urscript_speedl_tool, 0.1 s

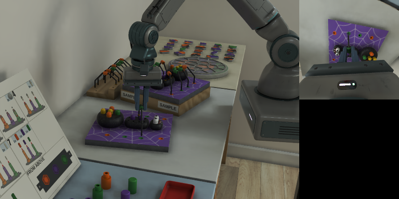R -2 506 1235, 1 100 0, -99 1 -16, 12. Base. Camera 1419, 2 36 93, 100 -5 0

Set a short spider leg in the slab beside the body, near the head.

speedl(in_tool([0.002, 0.002, 0.025, 0.00, 0.00, 0.00]), a=5)
rq_move(255)
set_base([0.000, 0.000, 0.00])
